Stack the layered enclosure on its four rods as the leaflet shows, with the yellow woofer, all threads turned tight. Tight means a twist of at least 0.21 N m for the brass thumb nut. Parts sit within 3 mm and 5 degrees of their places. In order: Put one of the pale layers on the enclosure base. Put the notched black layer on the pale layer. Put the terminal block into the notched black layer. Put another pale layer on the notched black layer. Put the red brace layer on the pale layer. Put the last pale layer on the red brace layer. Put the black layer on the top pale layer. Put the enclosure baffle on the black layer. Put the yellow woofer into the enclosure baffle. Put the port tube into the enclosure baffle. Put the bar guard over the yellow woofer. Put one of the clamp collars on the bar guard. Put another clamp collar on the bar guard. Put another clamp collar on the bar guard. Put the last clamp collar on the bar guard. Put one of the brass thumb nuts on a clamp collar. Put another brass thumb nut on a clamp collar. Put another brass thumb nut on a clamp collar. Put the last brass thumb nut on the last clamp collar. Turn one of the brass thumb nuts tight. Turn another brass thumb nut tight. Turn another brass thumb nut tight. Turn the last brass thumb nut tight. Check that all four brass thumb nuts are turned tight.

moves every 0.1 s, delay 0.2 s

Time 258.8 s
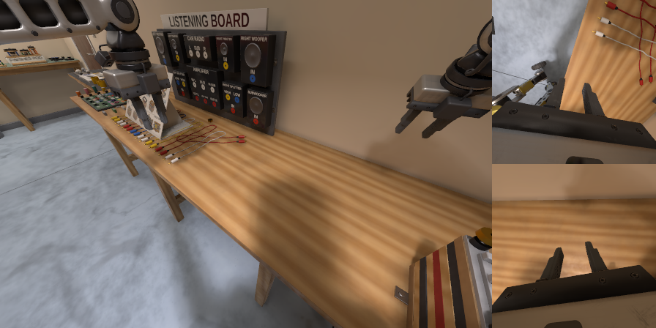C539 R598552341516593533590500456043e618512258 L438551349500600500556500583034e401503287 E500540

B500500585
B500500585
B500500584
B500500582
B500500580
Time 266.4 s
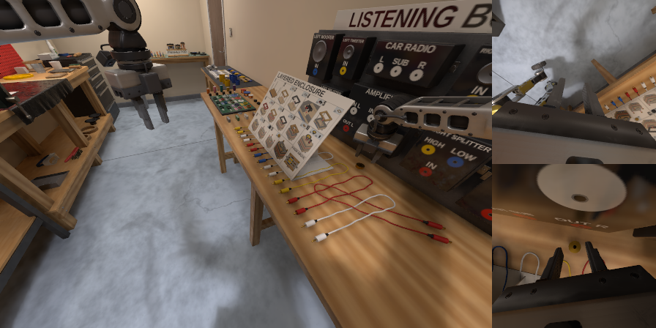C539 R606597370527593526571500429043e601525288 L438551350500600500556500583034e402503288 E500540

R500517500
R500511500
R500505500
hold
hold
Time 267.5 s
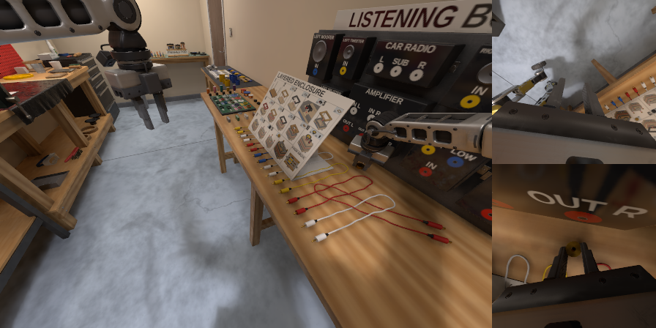C539 R606605370526593527571500429026e600529289 L438551350500600500556500583034e402503288 E500540

R497493496499498500500
R492485490499495500500
R485472482499490501500
R479461476498487501500
R476454472497485501500
R473452470497484501500
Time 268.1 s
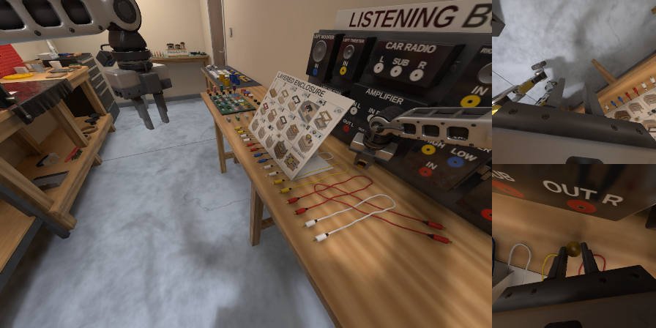C539 R601596365523593528578500438026e606522281 L438551350500600500556500583034e402503288 E500540

R473451470497483502500
R473451470498483502500
R473452471498482501500
R471455473499480501500
R467461480499475501500
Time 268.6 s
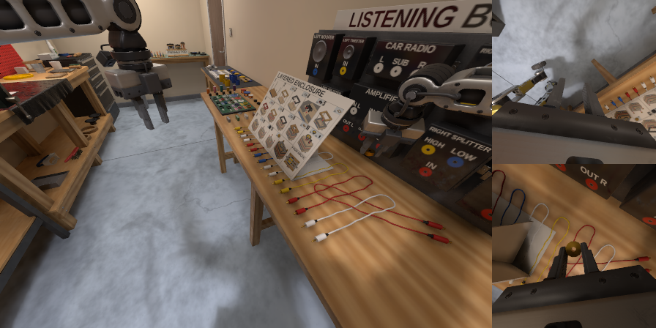C539 R587570349512595530593500464026e614514267 L438551350500600500556500583034e402503288 E500540

R464468488500470501500
R461477497502466501500
R461485502504466501500e494493506
R470491503504473500500
R481494503503482500500
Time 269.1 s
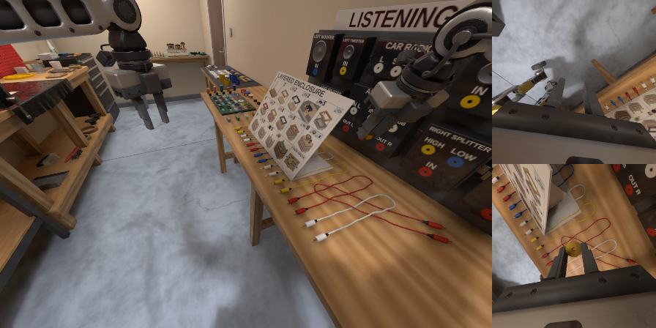C539 R568553342493594533598501518026e613510266 L438551350500600500556500583034e402503288 E500540

R491497502502491501500
hold
hold
hold
B496500502
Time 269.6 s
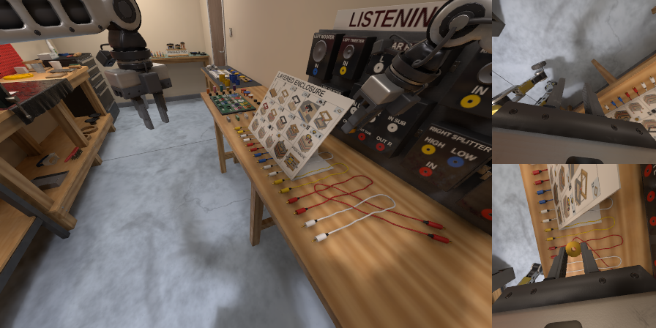C539 R560550343485593534592500540026e613510267 L438551350500600500556500583034e402503288 E500540

B488500507
B479500512
B471500516
B463499520
B456499524
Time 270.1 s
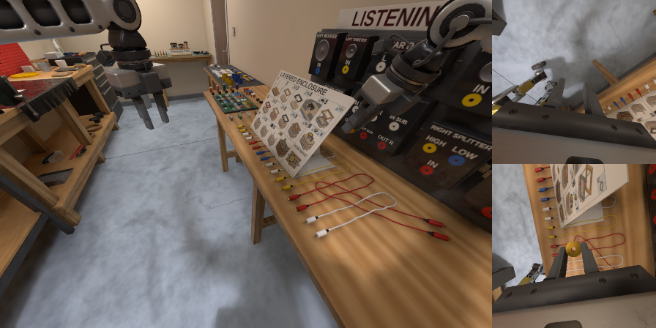C539 R561550343485593534592500539026e612510266 L438551350500600500556500583034e401503285 E500540

R499499499 B450499528
L499499499 B445498531
B440498533
B436498535
B433498537
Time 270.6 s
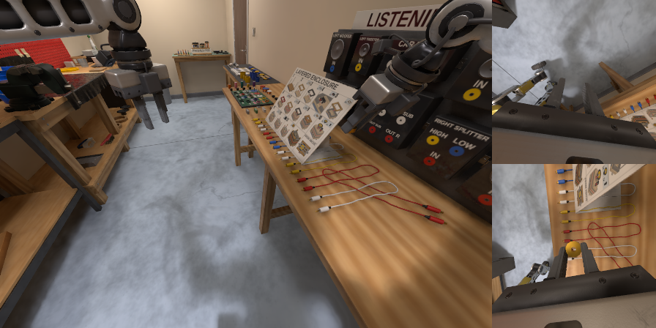C539 R560550343485593534592500539026e612510265 L438551350500600500556500583034e401503283 E500540

L499500499 B431497539
B430497539
B431498539
B432498538
B434498536
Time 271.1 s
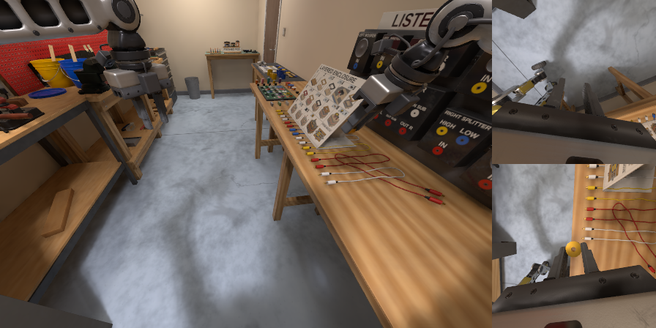C539 R560550343485593534592500539026e612510266 L438551349500600500556500583034e400503283 E500540

L501500500 B438498534
B442498532
B447498530
B453499527
B460499522
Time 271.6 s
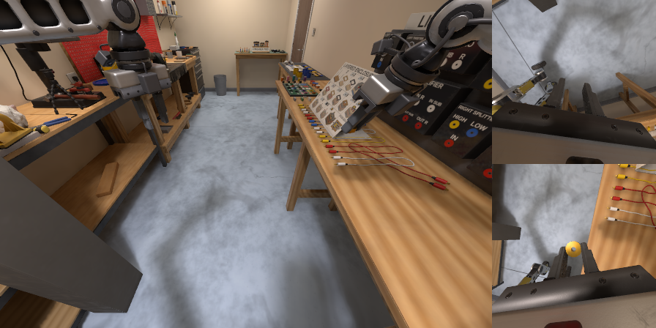C539 R560550343485593535592500539026e612510266 L438551349500600500556500583034e401503284 E500540

B468499518
R501501501 L501500502 B475500514
B483500510
B492500505
B498500499
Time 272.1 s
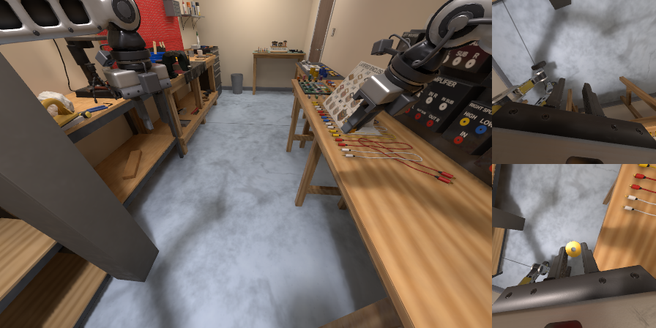C539 R560550343485593535592500539026e613510267 L438551350500600500556500583034e401503287 E500540

R501501501 L501501501 B501500493
B501500487
B500500481
B499500475
L501500500 B499500469
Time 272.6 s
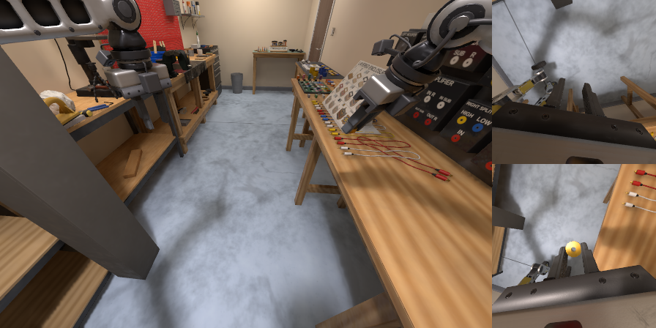C539 R561551342485593534592500539026e613510266 L438551350500600500556500583034e402503289 E500540

B500500463
R501500500 B500500457
R501500500 B500500452
B500500447
B500500443
